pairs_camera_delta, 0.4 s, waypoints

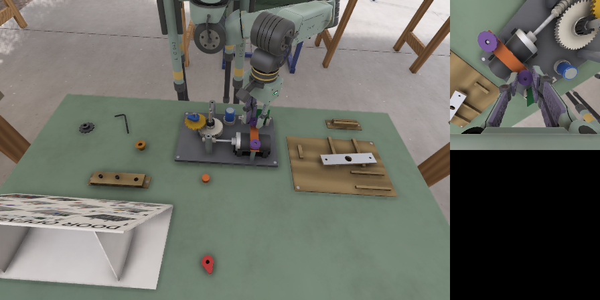R 88 -91 662, -4 60 80, -70 -59 41, 26. Base. Camera 1411, 4 -60 -80

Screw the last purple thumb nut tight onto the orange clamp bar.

position x=-1 y=+0 z=+0 rotation rx=-2.2 ry=+33.7 rz=+44.8 grip=-8 | base forward=+0 left=+0 turn_left=+0.0
